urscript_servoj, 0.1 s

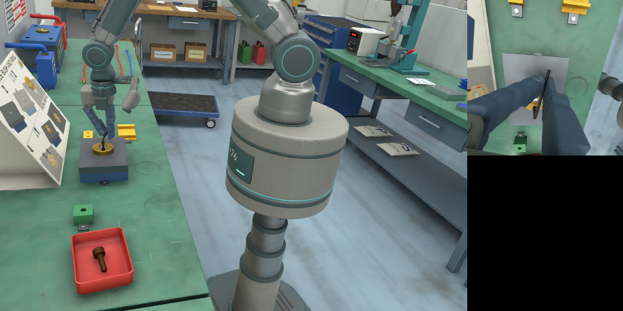R joints 26 44 108 -7 31 -87, 484 -238 99, -7 -4 -100, -92 38 5, 4. Torso joints 289. Camera 677 834 620, -45 -76 -47, -88 45 12
servoj([0.4519, 0.7671, 1.8840, -0.1276, 0.5401, -1.5211])
rq_move(245)
set_torso([0.289])

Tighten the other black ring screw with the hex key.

servoj([0.4233, 0.7597, 1.8915, -0.2218, 0.5639, -1.3182])
rq_move(255)
